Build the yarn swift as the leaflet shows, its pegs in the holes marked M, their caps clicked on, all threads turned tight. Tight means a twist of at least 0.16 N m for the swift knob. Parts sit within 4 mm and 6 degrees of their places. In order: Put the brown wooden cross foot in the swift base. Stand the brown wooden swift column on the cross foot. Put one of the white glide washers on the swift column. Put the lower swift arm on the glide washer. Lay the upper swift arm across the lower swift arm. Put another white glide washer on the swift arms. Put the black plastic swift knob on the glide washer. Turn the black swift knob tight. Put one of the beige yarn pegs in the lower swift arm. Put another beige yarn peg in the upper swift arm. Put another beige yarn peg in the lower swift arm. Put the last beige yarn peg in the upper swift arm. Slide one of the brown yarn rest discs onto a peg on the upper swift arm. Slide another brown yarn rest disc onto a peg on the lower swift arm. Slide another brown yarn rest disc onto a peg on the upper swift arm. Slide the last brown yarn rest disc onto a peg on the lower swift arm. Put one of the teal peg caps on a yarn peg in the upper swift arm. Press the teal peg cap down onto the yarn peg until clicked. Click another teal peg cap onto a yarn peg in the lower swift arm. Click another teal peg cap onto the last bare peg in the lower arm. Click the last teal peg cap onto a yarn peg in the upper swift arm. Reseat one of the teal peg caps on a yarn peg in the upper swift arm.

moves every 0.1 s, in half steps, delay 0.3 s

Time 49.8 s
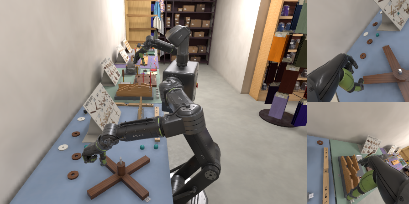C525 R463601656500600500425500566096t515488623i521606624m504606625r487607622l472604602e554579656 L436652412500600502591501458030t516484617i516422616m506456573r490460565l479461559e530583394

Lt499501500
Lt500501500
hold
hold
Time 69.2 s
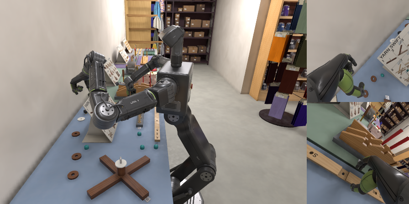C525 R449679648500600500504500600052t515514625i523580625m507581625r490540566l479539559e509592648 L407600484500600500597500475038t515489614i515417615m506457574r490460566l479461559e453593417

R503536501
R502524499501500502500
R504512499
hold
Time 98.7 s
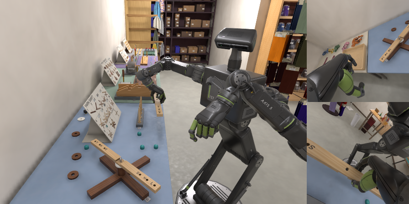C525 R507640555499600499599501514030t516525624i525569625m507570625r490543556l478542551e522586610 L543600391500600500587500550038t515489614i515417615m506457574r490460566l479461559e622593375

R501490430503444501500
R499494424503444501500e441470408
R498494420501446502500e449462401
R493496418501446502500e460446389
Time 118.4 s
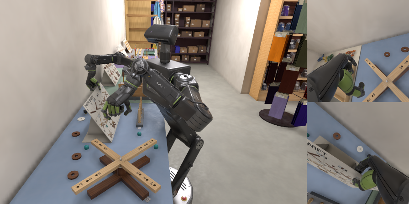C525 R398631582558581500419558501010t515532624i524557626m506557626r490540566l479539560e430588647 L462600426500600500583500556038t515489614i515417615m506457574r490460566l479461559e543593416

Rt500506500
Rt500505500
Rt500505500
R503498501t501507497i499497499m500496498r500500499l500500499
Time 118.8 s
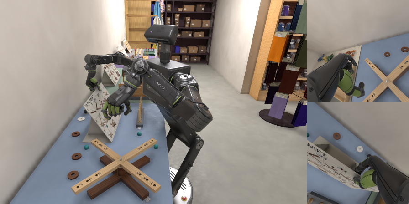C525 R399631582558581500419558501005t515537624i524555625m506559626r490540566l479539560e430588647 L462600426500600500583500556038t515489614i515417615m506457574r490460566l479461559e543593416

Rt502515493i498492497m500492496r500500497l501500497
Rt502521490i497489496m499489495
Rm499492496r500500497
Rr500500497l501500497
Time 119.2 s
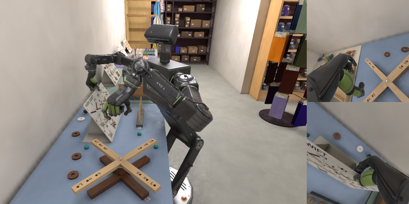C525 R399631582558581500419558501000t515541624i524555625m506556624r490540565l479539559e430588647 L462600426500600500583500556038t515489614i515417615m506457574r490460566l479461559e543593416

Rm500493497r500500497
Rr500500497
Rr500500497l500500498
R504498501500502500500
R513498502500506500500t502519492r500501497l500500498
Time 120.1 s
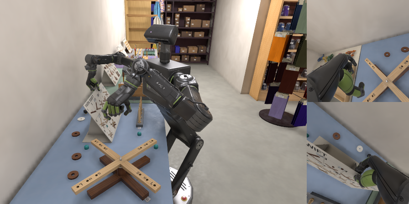C525 R400631582558581498419558504000t515542623i523555625m506555624r491540558l479539553e432588648 L462600426500600500583500556038t515489614i515417615m506457574r490460566l479461559e543593416

R530496502500516500500
R530496502500514500500r500502499l500501499
R530496502499514498500
R528496503499514498500
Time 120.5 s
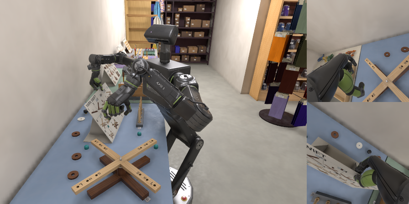C525 R406631583557582492419558513000t515542623i523555625m506555624r490541557l479540552e435588651 L462600426500600500583500556038t515489614i515417615m506457574r490460566l479461559e543593416

R525496504500512500500
R516496503
R506496500500502500500
hold
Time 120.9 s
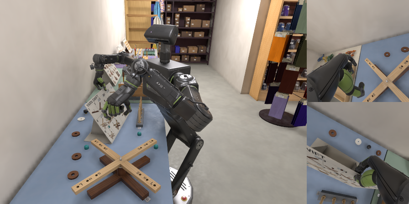C525 R412631583556581486421558521000t515542623i522554625m506555624r490543556l478541551e439588653 L462600426500600500583500556038t515489614i515417615m506457574r490460566l479461559e543593416

hold
R503498501500506500500
R503498501500512500500
R501500502500514500500
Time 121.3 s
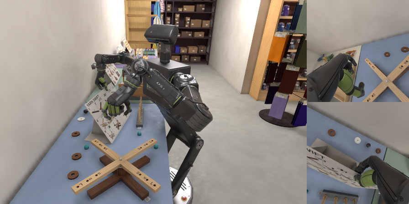C525 R413631583556581485422558522000t515542623i522554625m506555624r490543556l478541551e439588653 L462600426500600500583500556038t515489614i515417615m506457574r490460566l479461559e542593416

R501500502500512500500
R501498502t503518493m499491496l500501500
hold
hold
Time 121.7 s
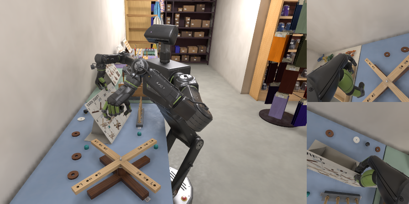C525 R413631583555581480424558528000t514542624i522554625m506556624r490543556l478541551e440588654 L462600426500600500583500556038t515489614i515417615m506457574r490460566l479461559e543593416

hold
R500498500498498501500
R496498499498494501500
R494498500500492500500
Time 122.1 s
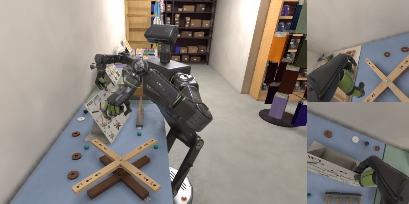C525 R413631583554581480424558530000t514541624i522553625m506556624r490543556l478542551e440588654 L462600426500600500583500556038t515489614i515417615m506457574r490460566l479461559e543593416

R496498499500490500500
hold
hold
hold
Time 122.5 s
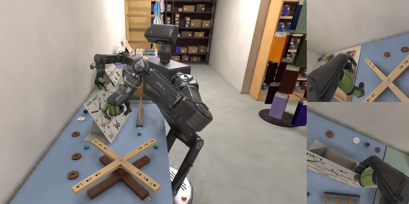C525 R411631583555581482422558525000t514541624i522553625m506555624r490543556l478542551e439588653 L462600426500600500583500556038t515489614i515417615m506457574r490460566l479461559e542593416

Rt502510496i500495498m500496498
Rt499500500i500499500m500499500
Rt500498500i500502500m500502500
Rt500496500i500504500m500504500
Rt500488500i500511500m500511500r500499502l500499501
Rt501475500i500523501m500523501r500497503l501497503
Rm500519501r500498506l500499504
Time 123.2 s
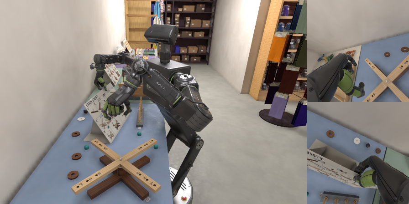C525 R411631583555581483422558524003t514538624i523556625m506557624r490543556l478542551e439588653 L462600426500600500583500556038t515489614i515417615m506457574r490460566l479461559e543593416

Rt501486500i501514500l500499503
Rr500500503l500501504
Rr500500502l501499504
Rr500500502l501499504
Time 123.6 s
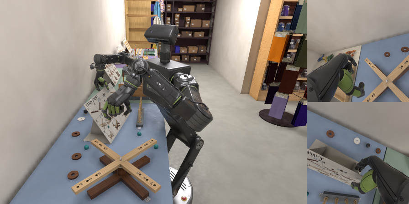C525 R411631583555581483422558524048t515515624i523578626m506578625r490540561l478540555e439588653 L462600426500600500583500556038t515489614i515417615m506457574r490460566l479461559e543593416

Rr500500502
Rr500500502
Rr500500502
R498490501
R491476503
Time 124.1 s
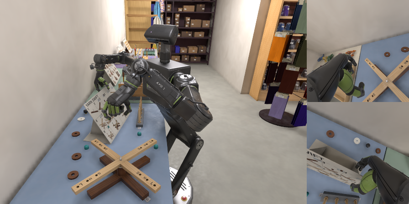C525 R411631583555581483422558524050t515514624i524579625m506579625r490540565l479539559e439588653 L462600426500600500583500556038t515489614i515417615m506457574r490460566l479461559e543593416

R482462504
R479454505
R479454505
R482458504
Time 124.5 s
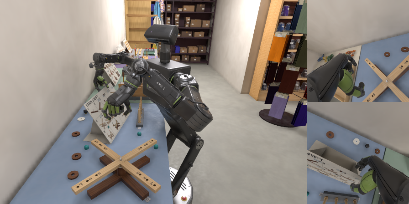C525 R409627583555581483422558524050t515514624i524579625m506579625r490540566l479539560e437588652 L462600426500600500583500556038t515489614i515417615m506457574r490460566l479461559e543593416

R488470502
R496486501
hold
R503498501
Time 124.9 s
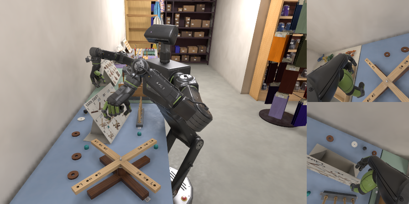C525 R404619584555581483422558524050t515514624i524579625m506579625r490540566l479539560e434587650 L462600426500600500583500556038t515489614i515417615m506457574r490460566l479461559e543593416

hold
Rt500499500i500501500
Rt500494501i498508502m499491497
Rt500485501i495517501m499474481
Rt500478499i493521499m500467462
Rt500480498i494517497m501476457
Ri496509497m501492473
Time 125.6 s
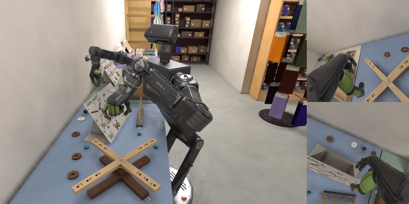C525 R404618584555581483422558524054t515511625i523585627m506574623r490540566l479539560e434587650 L462600426500600500583500556038t515489614i515417615m506457574r490460566l479461559e543593416

Rm501497489
Ri499502499m500499494
hold
R497500499501502502500t500511501i500494500
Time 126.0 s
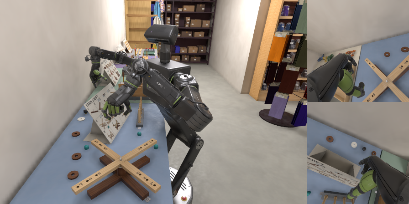C525 R404619584555581483422558524070t515489623i516603625m506544579r490540566l479539560e434587650 L462600426500600500583500556038t515489614i515417615m506457574r490460566l479461559e543593416

R477508500504510507500t500516500i500488500
R453520499506518513500t500516498i500488500
R430532499511526520500t500512492i500489491
R413540500514534527500t500509499i500493500
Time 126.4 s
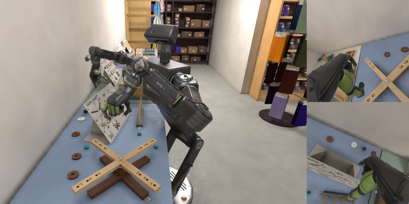C525 R403619584554582482422557526062t515494624i515599626m506543574r490540566l479539560e433587649 L462600426500600500583500556038t515489614i515417615m506457574r490460566l479461559e543593416

R409544500514538529500t501518500i501482500m500500498r500500498l500501498
R411546499517540530500t500499498i500500495m500501500r499500500l500501500e466500467 Le499500498
R423548497520540529500t500503497i500497499e460498457
R433548496524540528500t501512498i501489500m500500498r500500498l500500499
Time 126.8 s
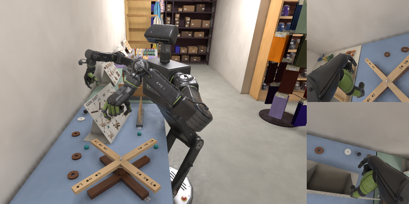C525 R386627584537591480422542547039t515510621i515585623m506543574r490540566l479539560e428588645 L462600426500600500583500556038t515489614i515417615m506457574r490460566l479461559e542593416

R444552496526540525500t499495497i499504497m500500501r500500501l500499501
R454558497525540523500t500501499i500497497m500499500r501500500l501499500
R463574498521532518500t501510496i501490494m500500498r500501498l501500498
R472590497515522514500t500497499i500504500m500500501r500500501l501500500
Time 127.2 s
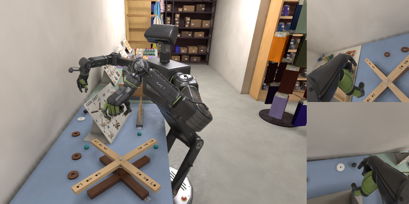C525 R369638584514598488434518573023t516521620i516573623m506544573r490540564l478540559e419589635 L462600426500600500583500556038t515489614i515417615m506457574r490460566l479461559e543593416

R487604500507512508500t501504499i501497499m500500499r500500499l500500499
R498606501t498490494i499512494m500500502r500500502l500500502
R503596501t497491498i499509498r500500501
R503580501 L503498501
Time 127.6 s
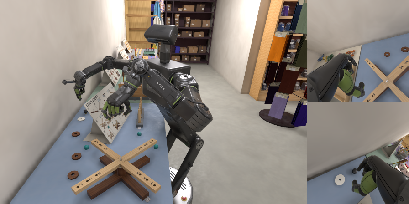C525 R360656584501600500449501586023t516521617i516573618m506543573r490540565l479539558e413595625 L462600426500600500583500556038t515489614i515417615m506457574r490460566l479461559e543593416

R502560499t499494502m500500501
R502542499
R503520501t500499500
hold
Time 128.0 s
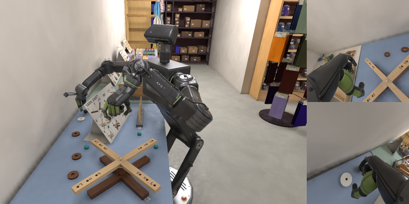C525 R360676584500600500450500586038t513511615i515584616m506544574r490540566l479539560e412601622 L462600426500600500583500556038t515489614i515417615m506457574r490460566l479461559e543593416

Rt502500500
Rt502500500
R502500499
R501514497
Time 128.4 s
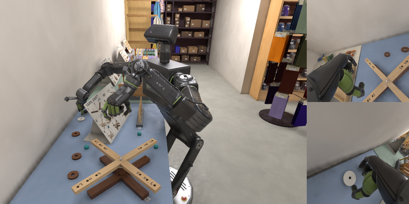C525 R360680584500600500450500586039t514509616i515584616m506543574r490540566l479539560e411602621 L462600426500600500583500556038t515489614i515417615m506457574r490460566l479461559e543593416

R501530497
R500538500
R502536499
R502528499501500502500
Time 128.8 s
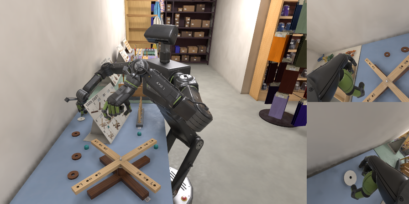C525 R360684583500600500450500586039t515510616i515584616m506543574r490540566l479539560e411604620 L462600426500600500583500556038t515489614i515417615m506457574r490460566l479461559e543593416

R503518501
R503508501
hold
hold
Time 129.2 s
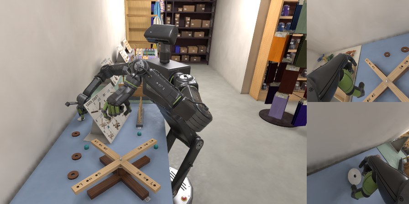C525 R360690583500600500450500586039t515510616i515584616m506543574r490540566l479539560e411606618 L462600426500600500583500556038t515489614i515417615m506457574r490460566l479461559e543593416

hold
R502500499
R499506498
R499510498
R502508499
R503508501
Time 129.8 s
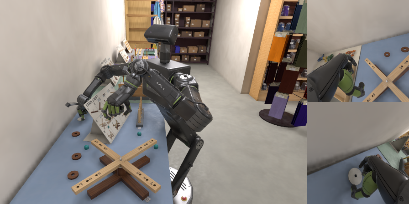C525 R360691583500600500450500586039t515510616i515584616m506543574r490540566l479539560e411607617 L462600426500600500583500556038t515489614i515417615m506457574r490460566l479461559e543593416

R503508501
hold
Rt500499500
hold
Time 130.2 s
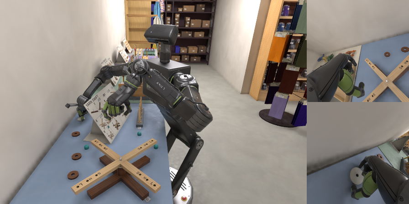C525 R360693583499600500450500586039t515510615i515584616m506543574r490540566l479539560e411608617 L463600426500600500583500556038t515489614i515417615m506457574r490460566l479461559e543593416

hold
Rt501499501
hold
Rt501499500i501499499
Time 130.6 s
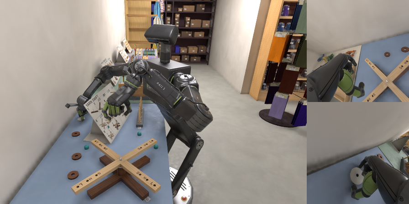C525 R360693583499600500450500586039t514510615i515584616m506543574r490540566l479539560e410608616 L463600426500600500583500556038t515489614i515417615m506457574r490460566l479461559e543593416

Rt501505493i501495493
hold
Rt501505494i500496494
Rt501504497i501496497
R503500501t500501499i500495498
R503502501t500503500i500498500m500500499
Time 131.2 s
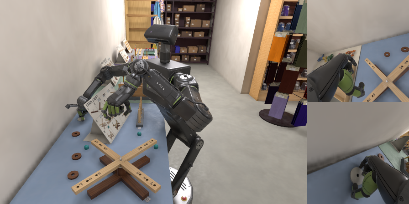C525 R360694583500600500450500586032t515514608i516579609m506543574r490540566l479539560e410608616 L462600426500600500583500556038t515489614i515417615m506457574r490460566l479461559e543593416

R503506501t500504500i500497501m500500497r500500498l500500498
R502508499r500500497
Ri500496500m500500497l500500497
Rm500500497r500501498
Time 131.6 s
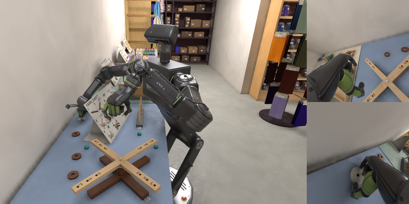C525 R360694583499600500450499586030t516515607i516578608m506544573r490540566l479539559e410608616 L463600426500600500583500556038t515489614i515417615m506457574r490460566l479461559e543593416

hold
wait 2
Re496492493
Rr500500499l500501499e489478487
Re488474483
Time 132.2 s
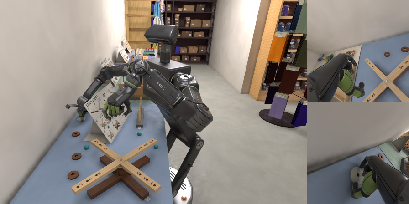C525 R360694583499600500450499586030t516516607i516579608m506544569r490541562l478539556e410608616 L463600426500600500583500556038t515489614i515417615m506457574r490460566l479461559e542593416

Re487474479
Re486472477
Re488474479
Re490474478
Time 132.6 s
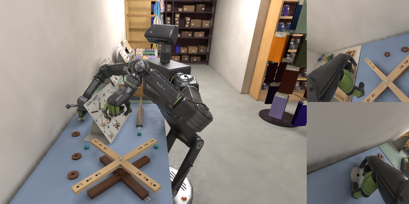C525 R360694583499600500450499586030t516516607i516579608m506544569r490541562l478540556e408603613 L463600426500600500583500556038t515489614i515417615m506457574r490460566l479461559e542593416

Re489478474
hold
hold
hold
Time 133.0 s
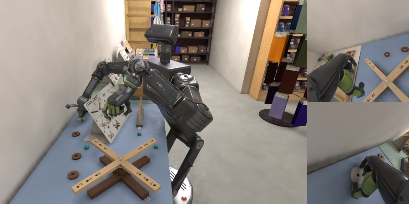C525 R360694583499600500450499586030t516516607i516579608m506544569r490541561l478540556e406597609 L463600426500600500583500556038t515489614i515417615m506457574r490460566l479461559e543593416

hold
R503478503e506494517 L518498483500492500500
R503444503e509480533 L535498460500484500500
R501408502e512462540 L554498441500476500500
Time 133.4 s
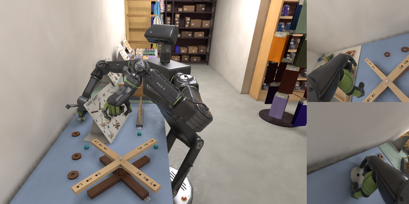C525 R360694583499600500450499586030t516516607i516579608m506544569r490541561l478540556e406596608 L463600426500600500583500556038t515489614i515417615m506457574r490460566l479461559e542593416

R504386501t500505499i501495499m500500499r500500499l501500499 L568502428500470500500
R503372501 L575498417500468500500
R502374499t500507498i501494498m500501498r500501498l500500498 L573500416500468500500
R502376493i501493498m500501498 L561500426500472500500
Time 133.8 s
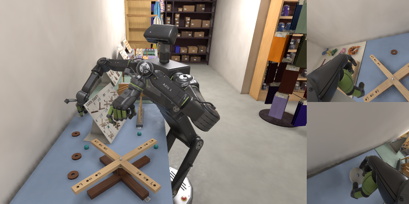C525 R360677583499600500450500586030t516516608i516578609m506544569r490541561l478540555e408589617 L472600414500600500572500569038t515489614i515417615m506457574r490460566l479461559e554592417

R504378486t500508498i501492498m500501498r499501498l500501498 L551500440500476500500
R509382470t500508498i501491498m500500498r499501498e501454489 L539498455500480500500
R513390451502496499500e495448472 L531498466498486501500
R515410432500480500500t499510498i501490497m500500498r500501498l500501499 L517498482
